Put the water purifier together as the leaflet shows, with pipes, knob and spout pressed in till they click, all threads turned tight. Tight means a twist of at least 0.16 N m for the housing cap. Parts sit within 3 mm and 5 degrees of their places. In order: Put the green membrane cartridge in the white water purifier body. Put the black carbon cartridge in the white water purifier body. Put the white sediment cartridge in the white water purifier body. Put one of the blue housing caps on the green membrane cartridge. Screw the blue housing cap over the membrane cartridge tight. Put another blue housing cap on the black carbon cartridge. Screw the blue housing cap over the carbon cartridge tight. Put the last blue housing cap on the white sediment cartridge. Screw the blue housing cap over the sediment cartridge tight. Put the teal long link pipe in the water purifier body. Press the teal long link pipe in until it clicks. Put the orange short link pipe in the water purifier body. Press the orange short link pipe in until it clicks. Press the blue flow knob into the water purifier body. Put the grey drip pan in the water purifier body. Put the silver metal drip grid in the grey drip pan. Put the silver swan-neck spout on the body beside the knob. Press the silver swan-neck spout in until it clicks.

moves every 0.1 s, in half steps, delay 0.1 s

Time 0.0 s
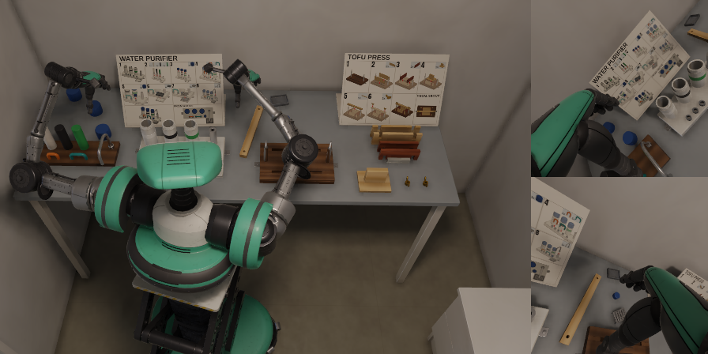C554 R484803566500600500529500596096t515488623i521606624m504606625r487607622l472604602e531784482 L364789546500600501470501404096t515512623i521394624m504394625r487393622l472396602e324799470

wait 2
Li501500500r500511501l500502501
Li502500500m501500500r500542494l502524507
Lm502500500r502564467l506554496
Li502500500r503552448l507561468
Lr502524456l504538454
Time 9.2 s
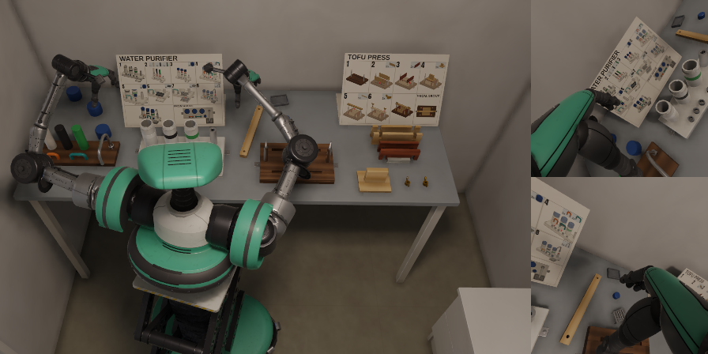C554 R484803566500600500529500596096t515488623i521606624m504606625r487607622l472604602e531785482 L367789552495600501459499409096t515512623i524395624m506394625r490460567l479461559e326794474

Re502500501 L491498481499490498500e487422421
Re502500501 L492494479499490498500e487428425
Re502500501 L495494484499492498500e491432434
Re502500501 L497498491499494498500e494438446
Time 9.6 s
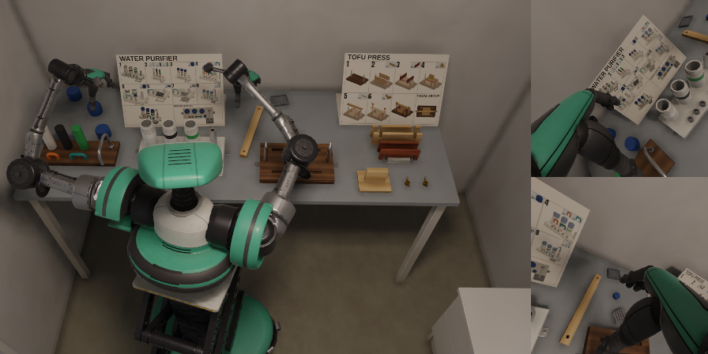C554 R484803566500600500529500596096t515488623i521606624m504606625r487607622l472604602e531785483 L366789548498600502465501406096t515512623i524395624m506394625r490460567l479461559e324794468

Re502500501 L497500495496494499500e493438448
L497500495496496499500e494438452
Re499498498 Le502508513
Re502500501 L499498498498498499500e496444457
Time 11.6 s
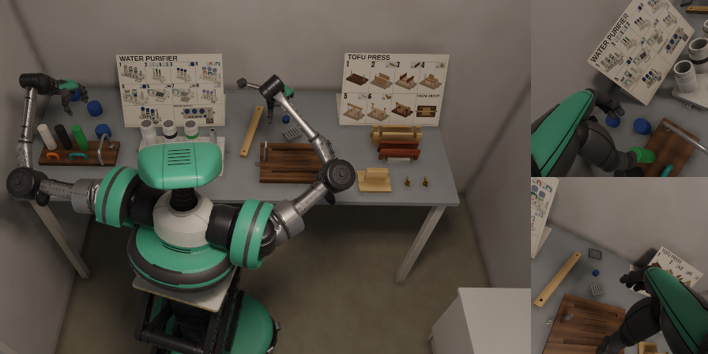C554 R515797540500600501529499596096t515488623i521606624m504606625r487607622l472604602e559788460 L334813560500600500456500410056t515489624i524420626m506417625r490460567l479461559e323801464

R605498409 L464616514499512502500t500501500m500501500
R605502409 L482578505t500490499i499506499m500505499r500500498l500500499
R603508410498498499500 L493534502502502501500t500499500i500501500m500502500r500500499l500500501
R597524415 Lt500493499i500503499m500504499l500499500
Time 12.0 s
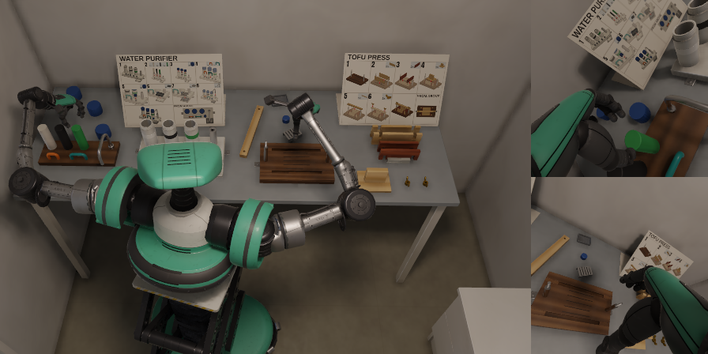C554 R536797522500600501529499596096t515488623i521606624m504606625r487607622l472604602e571791436 L324835564500600499449499414048t515485624i524424625m506421625r490460566l479461559e323804464

R588536424 Lt500502500i500497500m501500500l500500501
R555530452
R522512482
hold
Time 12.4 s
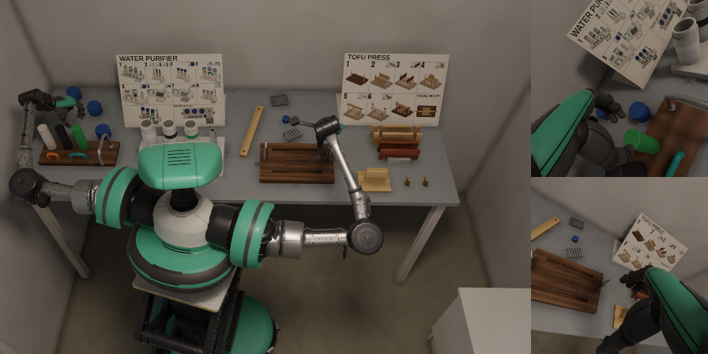C554 R553802507500600501528499596096t515488623i521606624m504606625r487607622l472604602e573793413 L325836564499600500449500414044t515482624i523424625m507423625r490460566l478461560e323804464

hold
hold
L494516498
L489536501501500498500
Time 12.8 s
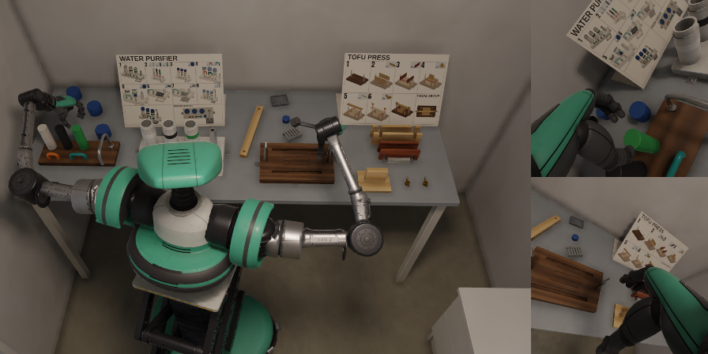C554 R553803507500600500528500596096t515488623i521606624m504606625r487607622l472604602e573793413 L324836564499600500449500414045t515483624i523423625m507423625r490460566l478461560e323804464

L489546501
L495542503
L500534500
L501526498
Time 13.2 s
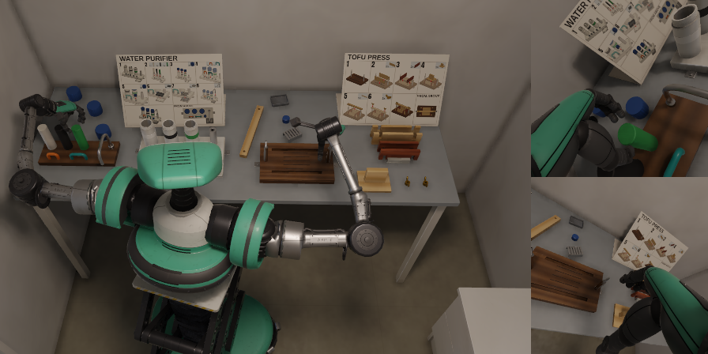C554 R553803507500600500528500596096t515488623i521606624m504606625r487607622l472604602e573793413 L323844564500600500449500414045t515483624i523423625m507423625r490460566l478461560e323805463

hold
hold
L500500500
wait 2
Lt500495500i500504500m500504500
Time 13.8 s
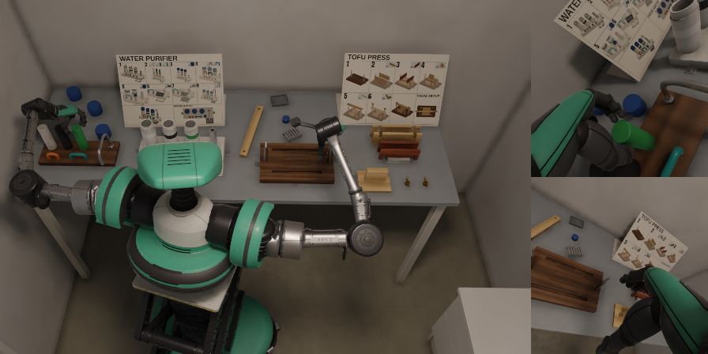C554 R553803507500600500528500596096t515488623i521606624m504606625r487607622l472604602e573793413 L323847564500600500449500414045t515483624i523423625m507423625r490460566l478461560e323805463

hold
Li500504500m500504500
Lt500496500i500504500m500504500
Li500504500m500504500
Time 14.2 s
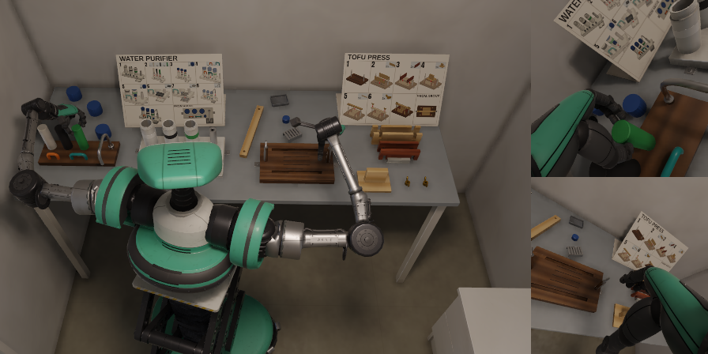C554 R553803507500600500528500596096t515488623i521606624m504606625r487607622l472604602e573793413 L323847564500600500449500414037t515479624i523427625m507427625r490460566l478461560e323805463

Lt500497500i500504500m500504500
Lt500497500i500504500m500504500
Lt500501500i500499500m500504500
Lt500495500i500501500m499501500
Lt501484496i499506498m499505498r500500498l501499498
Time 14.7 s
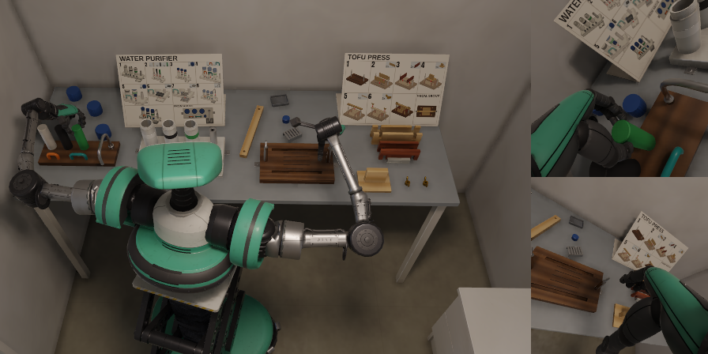C554 R553803507500600500528500596096t515488623i521606624m504606625r487607622l472604602e573793413 L323847564500600500449500414032t515478624i523430625m507432625r490460566l478461560e323805463

Lt502474492i499512497m499509496r500500497
Lt501481495i499509498m500509497l501500497
L500482500t501481495i499511498m500510497r500500497l501500497
L500450500m500511497r500500497
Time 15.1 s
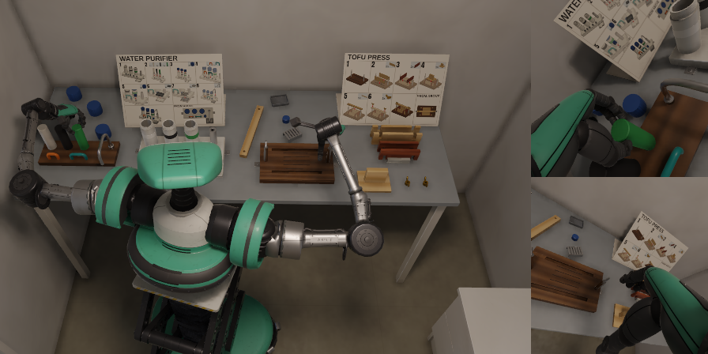C554 R553803507500600500528500596096t515488623i521606624m504606625r487607622l472604602e573793413 L323847564500600500449500414028t515474624i524431625m506431625r490460563l479461557e323805463

L504412499500502500500t501480494i499512497m500511496l500500498
L513386500500506500500t501478494m500511496r500500497l500500498
L529376501500508500500t502475492i498513496m500512495l500500498
L551382503499510502500t502473491i498514496m499513495r500499497l500499498
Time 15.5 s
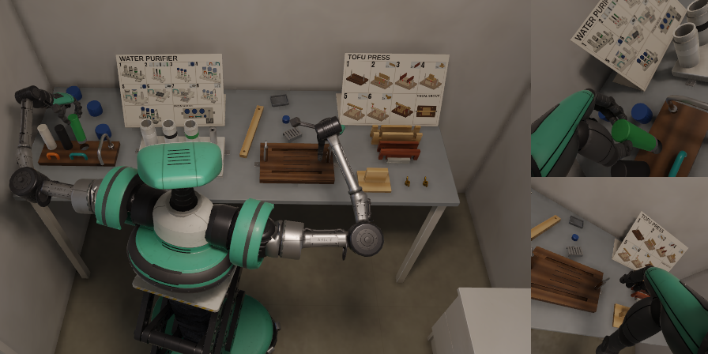C554 R553803507500600500528500596096t515488623i521606624m504606625r487607622l472604602e573793413 L324829564500600501447501415028t515475624i524432625m506432625r490460560l479460554e323804465

L576398504499510502500l500499498
L597416505500508500500r500499498l500499498
L611438505500508500500m500513495r500499498
L622460504500508500500
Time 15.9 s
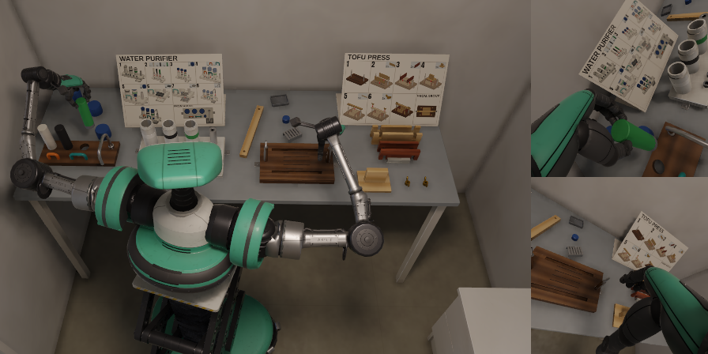C554 R553803507500600500528500596096t515488623i521606624m504606625r487607622l472604602e573793413 L340810565500600501442501418028t515475624i524432625m506432625r490459557l478459552e324799471

L628476506498508499500
L630482506498506499500r499498499l500499499
L630484506500506500500
L630486504501506498500
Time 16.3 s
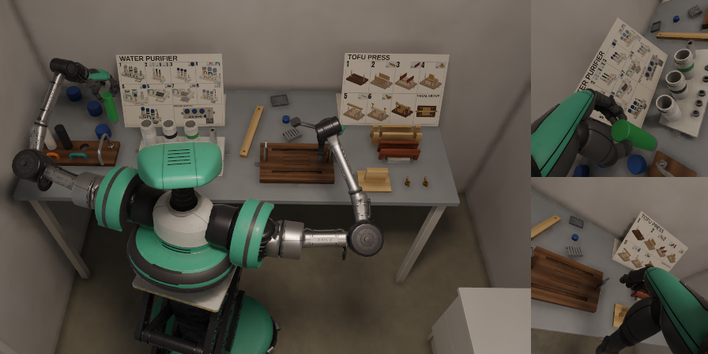C554 R553803507500600500528500596096t515488623i521606624m504606625r487607622l472604602e573793413 L366805565499600500438499421028t515475624i524432625m506432625r490457556l478459551e326794476

L629486504501508498500
L629486504501508498500e525464547
L630486506500506500500e534462552
L632488507500506500500e540460554
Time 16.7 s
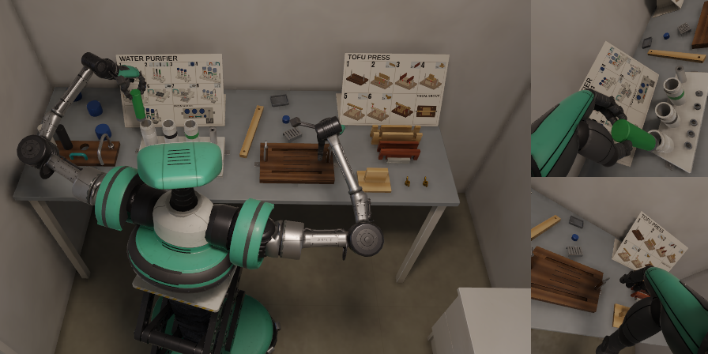C554 R553803507500600500528500596096t515488623i521606624m504606625r487607622l472604602e573793413 L392802566500600500434500425028t515475624i524432625m506432625r490457555l478458550e330787483

L630486506501508498500e546456554
L630490504501508498500e553456554
L626500505501508498500e557462553
L620518505502508499500e558474551
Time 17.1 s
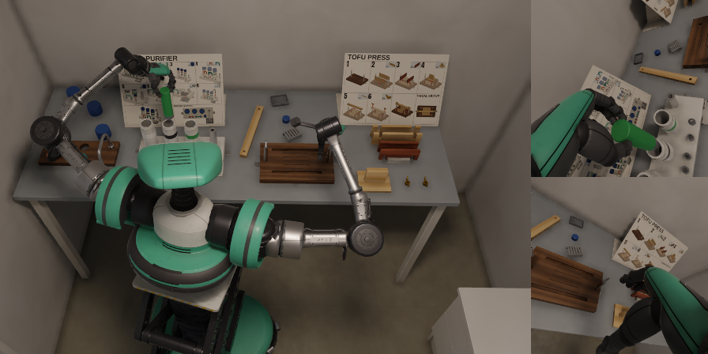C554 R553803507500600500528500596096t515488623i521606624m504606625r487607622l472604602e573793413 L419800567499600500430499428028t515475624i524432625m506432625r490457555l478458550e340778494

L591528503
L547518502501502498500
hold
hold
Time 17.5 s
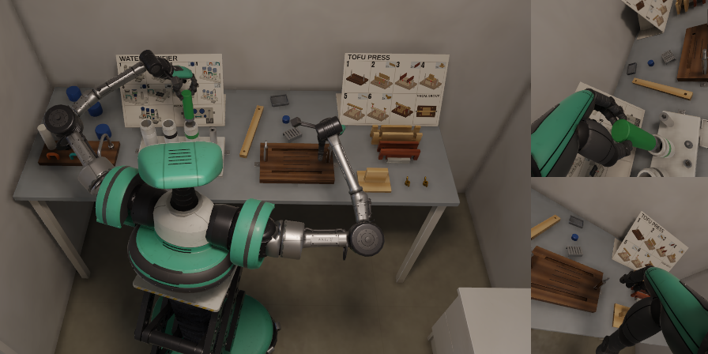C554 R553803507500600500528500596096t515488623i521606624m504606625r487607622l472604602e574793413 L434804567500600500428500431028t515475624i524432625m506432625r490457555l478458550e349774502

L496498499
hold
hold
L498512499501500498500
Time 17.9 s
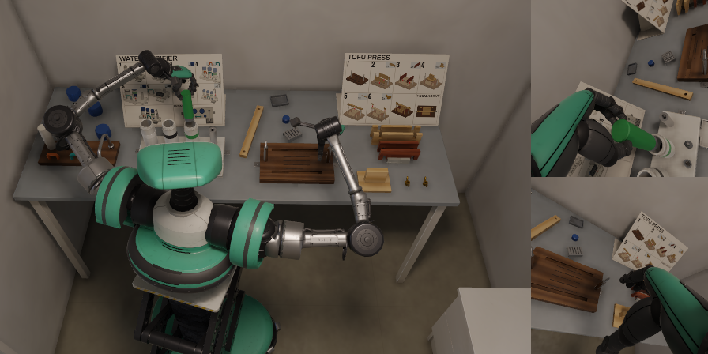C554 R553803507500600500528500596096t515488623i521606624m504606625r487607622l472604602e573793413 L434804567500600500428500431028t515475624i524432625m506432625r490457555l478458550e349774502

L495526496501500496500
L495536496
L499534498
L502542499e497500497
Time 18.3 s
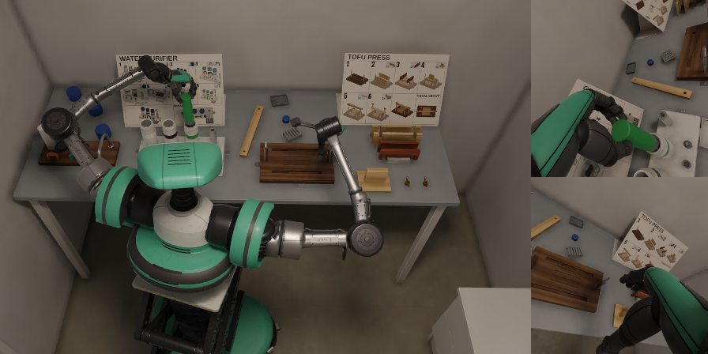C554 R553803507500600500528500596096t515488623i521606624m504606625r487607622l472604602e574793413 L433810567502600500428502431028t515475624i524432625m506432625r490457555l478458550e347776501

L502554501
L500570500
L498584499e494510498
L498590499
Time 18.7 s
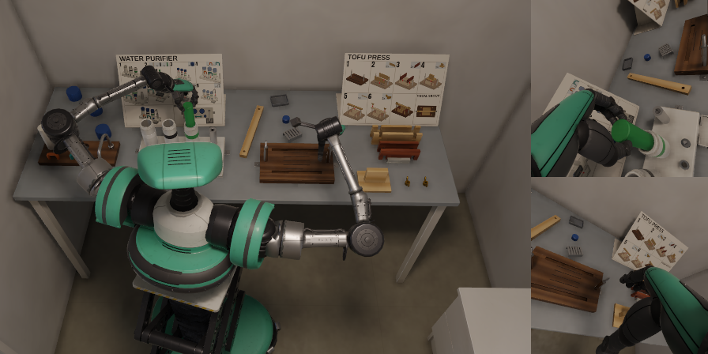C554 R553803507500600500528500596096t515488623i521606624m504606625r487607622l472604602e573793413 L433822567502600500428501431028t515475624i524432625m506432625r490457555l478458550e346777501

L500586500
L501570498e501504502
L500544500e504492501
L500518500e502496501
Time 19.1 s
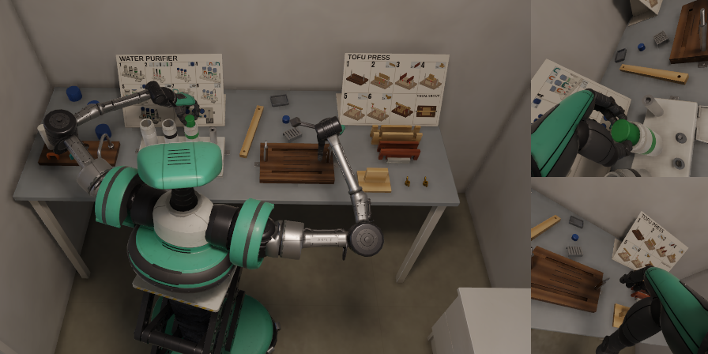C554 R553803507500600500528500596096t515488623i521606624m504606625r487607622l472604602e573793413 L433838567502600500428502431028t515475624i524432625m506432625r490457555l478458550e346779501

hold
hold
hold
hold
L500502500t502486497i499507499m500507498
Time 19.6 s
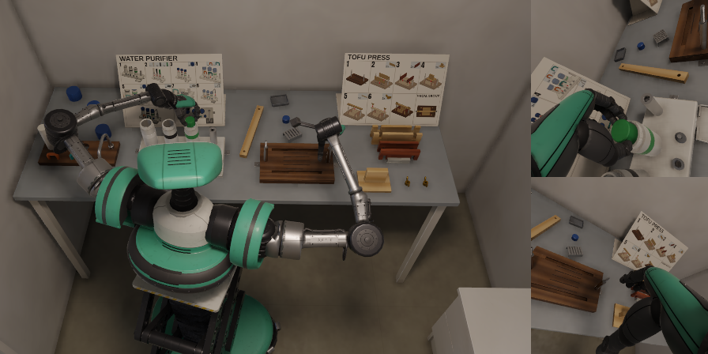C554 R553803507500600500528500596096t515488623i521606624m504606625r487607622l472604602e574793413 L433839567502600501428502431028t515475624i524432625m506432625r490457555l478458550e346779501

L500504500t500500501i500501500m500501500
Lt500501500i500499500m500499500
Lt500501500i500498500m500498500
L500502500t500501499i500497500m500497500
L500494500t500502500i500497500m500497500
L498470499t500507500i500493500m500493500r500502504l501501503
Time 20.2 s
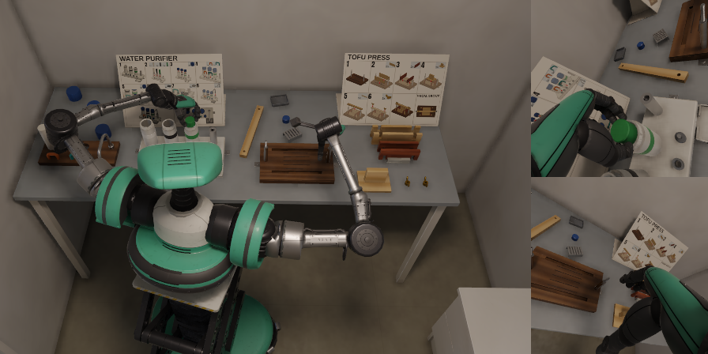C554 R553803507500600500528500596096t515488623i521606624m504606625r487607622l472604602e574793413 L433839567502600500428502431033t515478624i524429625m506430625r490457555l478458550e346779501

L489446496502498501500t500506500r500501503l500501503
L449438489502496501500t500504500r500502507l501502506
L406446478500494500500r500501504l500501503
L377462471498492499500
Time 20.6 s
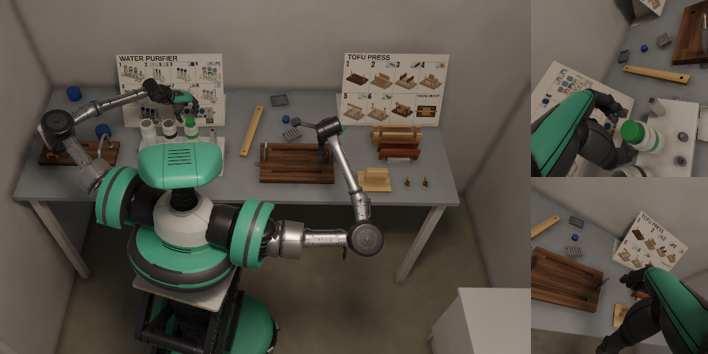C554 R553803507500600500528500596096t515488623i521606624m504606625r487607622l472604602e573793413 L430831566502600501429502430046t515484624i524423626m506423625r490458559l478460554e343778498

L370476468498492501500r500500502l500500502
L367486470499492502500
L367494470499492502500r500500502
L373514470498490501500r500500502l501500502
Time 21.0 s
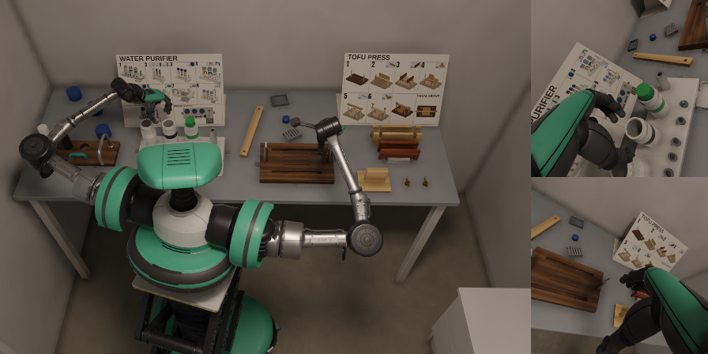C554 R553803507500600500528500596096t515488623i521606624m504606625r487607622l472604602e573793413 L405825561502600502433502426046t515484624i524422625m506423625r490459563l478460557e329790482

L387532472497492503500e477570430
L428528482497494503500r500500502
L469512493r500501501l500501501
L496500499499500502500
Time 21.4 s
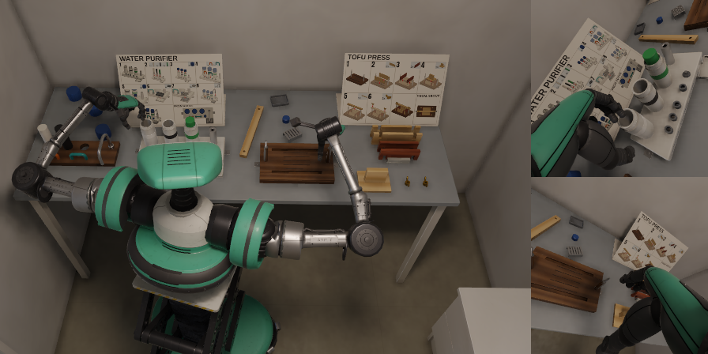C554 R553803507500600500528500596096t515488623i521606624m504606625r487607622l472604602e574793413 L383829556501600501437502422046t515484624i524422626m506423625r490459565l479460559e324804468

L502500501
hold
B502504500
B507515501
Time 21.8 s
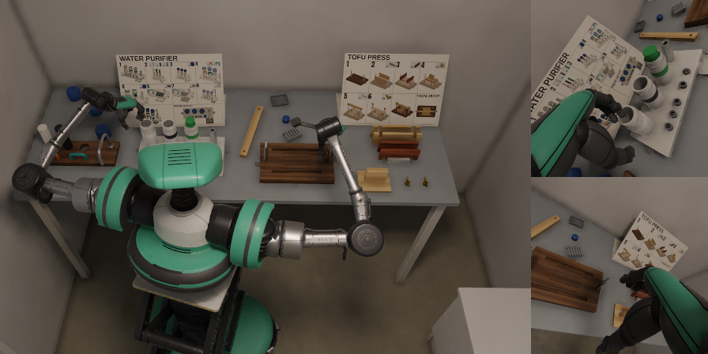C554 R553803507500600500528500596096t515488623i521606624m504606625r487607622l472604602e574793413 L383829556501600501437501422046t515484624i524422626m506423625r490460566l478461560e324804468

B514529501
B519542502
B522549502
B523549502
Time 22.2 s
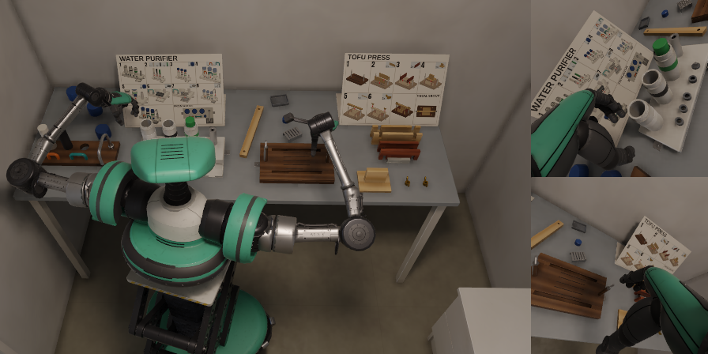C554 R545803514500600501528499596096t515488623i521606624m504606625r487607622l472604602e565793420 L375829562500600501437501422046t515484624i524422625m506423625r490460566l478461560e316804475

R499498498 B520542501
B514530501
hold
hold
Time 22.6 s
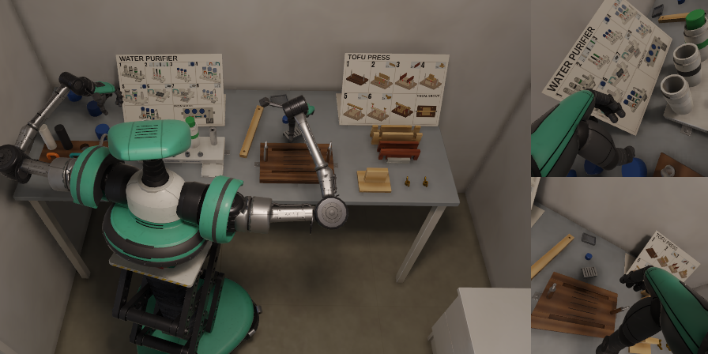C554 R529803528501600500528500596096t515488623i521606624m504606625r487607622l472604602e551793433 L359830576501600500438501422046t515484624i524422625m506423625r490460566l478461560e302804487

hold
hold
hold
hold
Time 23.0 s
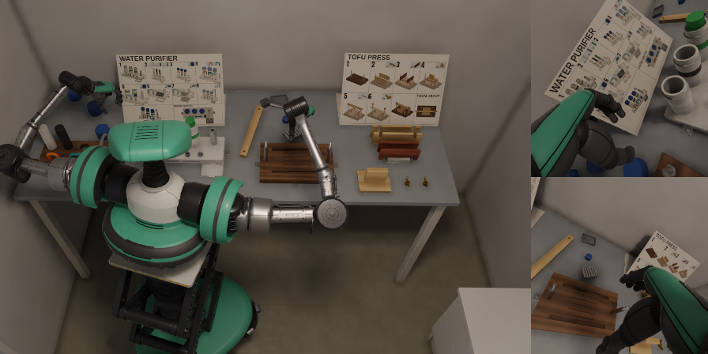C554 R530803527500600501528499596096t515488623i521606624m504606625r487607622l472604602e551793434 L360829575500600501438501422046t515484624i524422625m506423625r490460566l478461560e301804488

hold
hold
hold
hold
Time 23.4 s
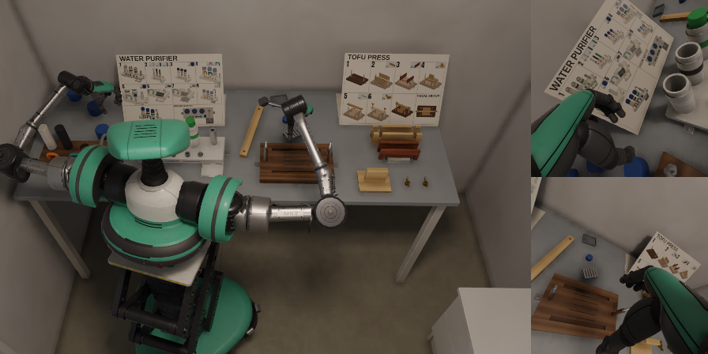C554 R529803528500600500528500596096t515488623i521606624m504606625r487607622l472604602e551793434 L359829576501600501438501422046t515484624i524422625m506423625r490460566l478461560e301804488

hold
L467474492500498500500
L432450481500496500500
L405446475500494500500
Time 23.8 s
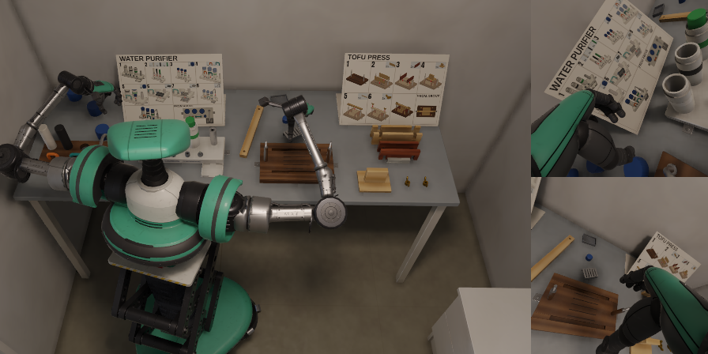C554 R529803528500600500528500596096t515488623i521606624m504606625r487607622l472604602e551793434 L357828575500600500438501421046t515484624i524422626m506423625r490460566l478461560e301804487

L396462472498492499500
L391472473498492499500
L389478472498492501500
L389482472499492502500e501516477
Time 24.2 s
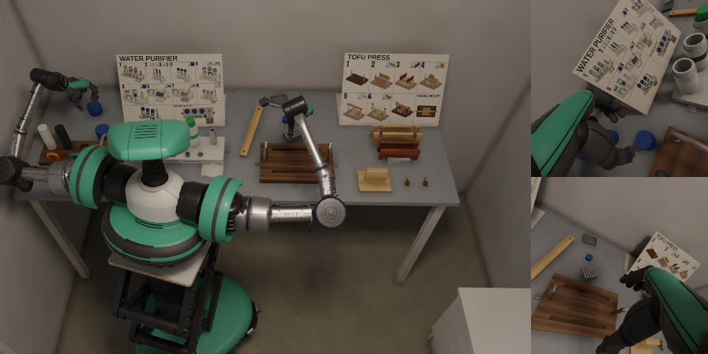C554 R529803528500600500528500596096t515488623i521606624m504606625r487607622l472604602e551793434 L337819570501600501442501418046t515484624i524422625m506423625r490460566l478461560e301811481

L389490472499492502500e500512479
L394506472499492502500e501514477
L405522475498494501500
L440520484
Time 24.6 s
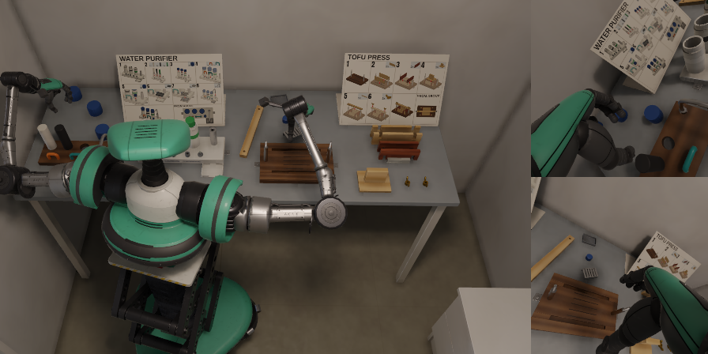C554 R529803528500600500528500596096t515488623i521606624m504606625r487607622l472604602e551794434 L316817565501600501447501415046t515484624i524422626m506423625r490460566l478461560e301815476

L475508494
hold
hold
hold
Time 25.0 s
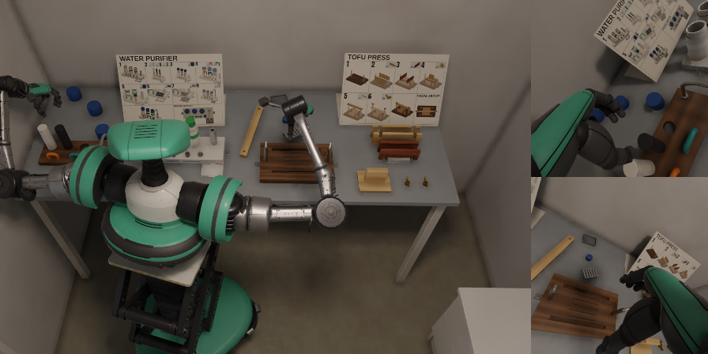C554 R529803528500600500528500596096t515488623i521606624m504606625r487607622l472604602e551794434 L308820564500600500448500415046t515484624i524422625m506423625r490460566l478461560e301816475

L502500501
L505500504
L514500509502504501500
L523500515502506499500
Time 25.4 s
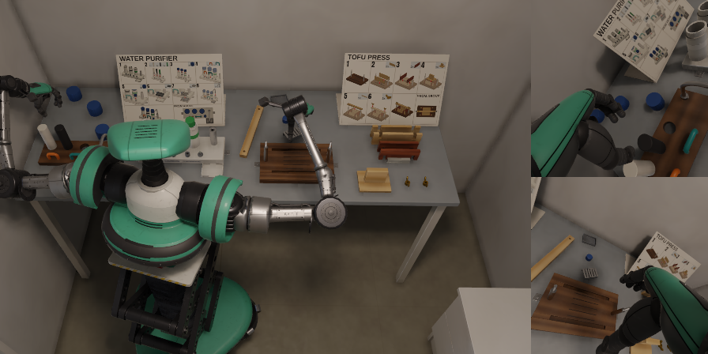C554 R529803528500600500528500596096t515488623i521606624m504606625r487607622l472604602e551794434 L308820564500600500448500415046t515484624i524422625m506423625r490460566l478461560e301816475

L533498521502510499500e502500520
L542496526501512498500e504500528
L551494530502516499500e503494532
L557494532502518499500e502490534
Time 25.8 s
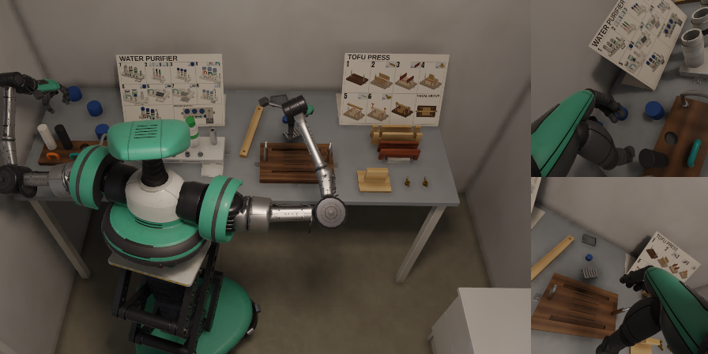C554 R529803528500600500528500596096t515488623i521606624m504606625r487607622l472604602e551793434 L315819568501600501442501419046t515484624i524422625m506423625r490460566l478461560e302816478

L565492535502520499500e503488537
L569488534504520501500e505484539
L572486532504522501500e505480539
L573484529503522503500e505476539
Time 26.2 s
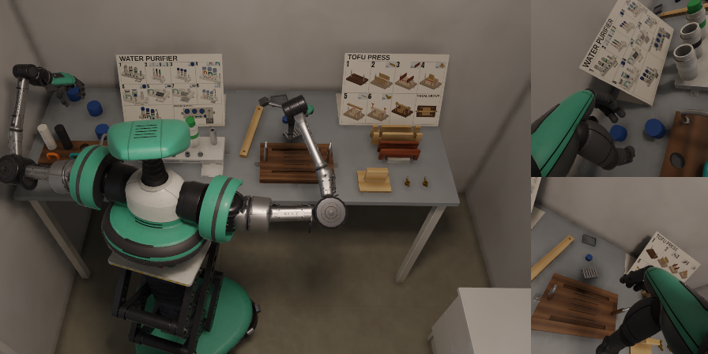C554 R529803528500600500528500596096t515488623i521606624m504606625r487607622l472604602e551793434 L329818575500600502431502427046t515484624i524422625m506423625r490460566l478461560e302813486

L570484526503520505500e505470537
L566480522505518506500e505464533
L557482518504518507500e504456528
L548484513503516509500e504456522
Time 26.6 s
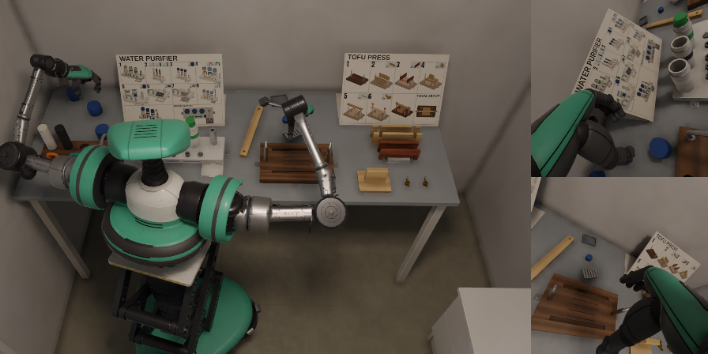C554 R529803528500600500528500596096t515488623i521606624m504606625r487607622l472604602e551793434 L342814580497600504422500438046t515484624i524422625m506423625r490460566l478461560e303806493

L537482509501512509500e504452516
L525484508501508509500e503450505
L510488503501504511500e501454498
L496488501501500509500
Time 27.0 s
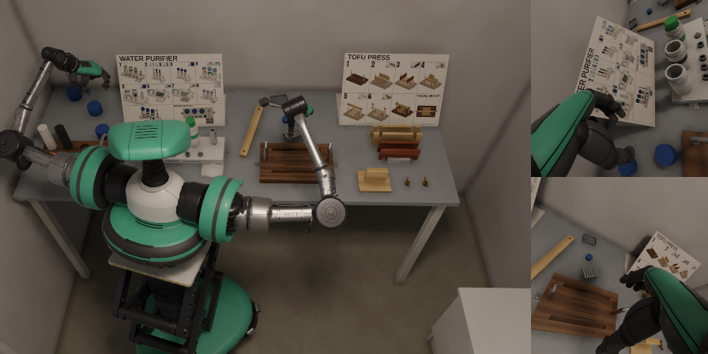C554 R529803528500600500528500596096t515488623i521606624m504606625r487607622l472604602e551794434 L348812582490599506418495444046t515484624i524422625m506423625r490460566l478461560e304796497

L481490494501496509500e500502500
L467496492500492506500
L457494489500488506500e492426450
Re500498500 L448496486499486504500e491502474
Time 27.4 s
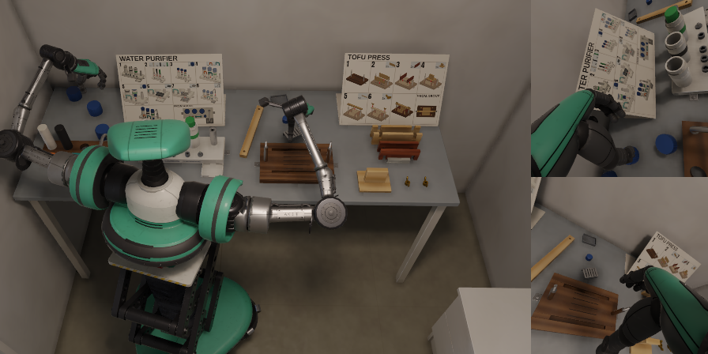C554 R529803528500600500528500596096t515488623i521606624m504606625r487607622l472604602e551793434 L344810581484599506420491441046t515484624i524422626m506423625r490460566l478461560e304795496

L435508480499482504500
L416528472496476501500
L399492467501470498500
L391504458499468496500
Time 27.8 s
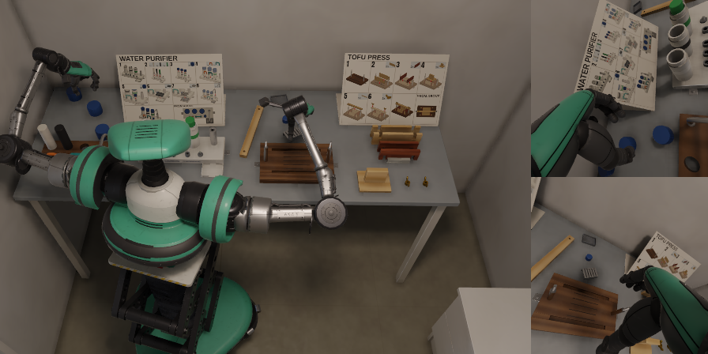C554 R530803528500600500528500596096t515488623i521606624m504606625r487607622l472604602e551793434 L337811579484599504424491436046t515484624i524422625m506423625r490460566l478461560e302798493

L410508458500474494500
L440514469500482492500
L447520473499482491500
L453522475499484489500
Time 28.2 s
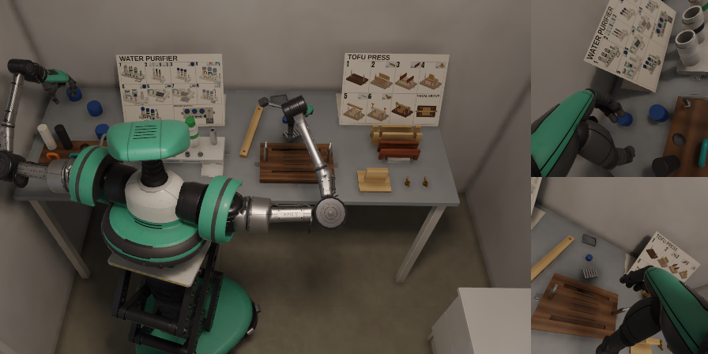C554 R529802528500600500528500596096t515488623i521606624m504606625r487607622l472604602e551793434 L319813571489599501436494423046t515484624i524422625m506423625r490460566l478461560e300803482

L460520475499486489500
L466518475501488490500
L473516479500490492500
L480516483500492494500
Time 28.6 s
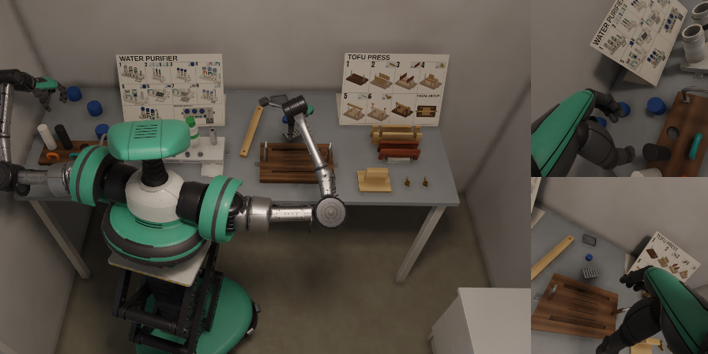C554 R529803528500600500528500596096t515488623i521606624m504606625r487607622l472604602e551793434 L312817566497600501444499417046t515484624i524422625m506423625r490460566l478461560e300809476

L486512490499494496500
L492506493499496498500
L497502497
hold
